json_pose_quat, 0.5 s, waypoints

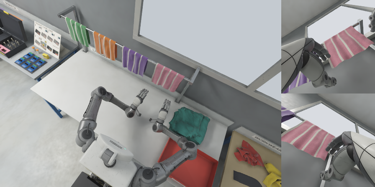R 712 -104 304, 99 13 4, -4 0 100, 62, tips 12 12 134, 25 90 136, 7 89 135, -12 90 132. L 705 91 294, 99 -15 4, 4 0 -100, 61, tips 12 -12 134, 25 -90 136, 6 -90 136, -12 -90 131. Base. Camera -21 -129 1461, 51 19 -84, 50 -86 11
{"right": {"position": [0.712, -0.104, 0.304], "rotation": [0.475, 0.456, 0.523, 0.541], "gripper": 0.062, "thumb": [0.012, 0.012, 0.134], "index": [0.025, 0.090, 0.136], "middle": [0.007, 0.089, 0.135], "ring": [-0.012, 0.090, 0.132]}, "left": {"position": [0.705, 0.091, 0.294], "rotation": [0.473, -0.451, 0.527, -0.543], "gripper": 0.061, "thumb": [0.012, -0.012, 0.134], "index": [0.025, -0.090, 0.136], "middle": [0.006, -0.090, 0.136], "ring": [-0.012, -0.090, 0.131]}, "base": [0.000, 0.000, 0.000]}

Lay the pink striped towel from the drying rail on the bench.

{"right": {"position": [0.786, -0.105, 0.338], "rotation": [0.581, 0.326, 0.404, 0.628], "thumb": [0.012, 0.013, 0.134], "index": [0.025, 0.089, 0.136], "middle": [0.007, 0.088, 0.135], "ring": [-0.012, 0.089, 0.132]}, "left": {"position": [0.782, 0.091, 0.327], "rotation": [0.576, -0.317, 0.407, -0.634], "thumb": [0.012, -0.013, 0.134], "index": [0.025, -0.089, 0.136], "middle": [0.006, -0.089, 0.136]}}
